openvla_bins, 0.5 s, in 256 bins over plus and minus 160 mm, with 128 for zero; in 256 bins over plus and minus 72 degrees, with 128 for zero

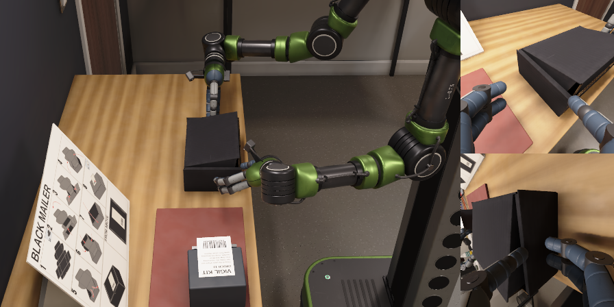R -50 -114 1752, -3 99 -13, -5 12 99, 21, tips 0 -20 146, 12 18 147, -12 18 147. L 7 54 1501, -63 9 77, 66 -46 60, 77, tips 0 48 146, 12 -46 147, -12 -47 147. Base. Camera 1974, 1 -78 -62

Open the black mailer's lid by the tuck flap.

127 129 130 128 127 127 15 128 129 128 128 128 128 128 128 128 118 118 139 128 127 127 158 128 128 128 128 128 128 128 128 128 128 128 128
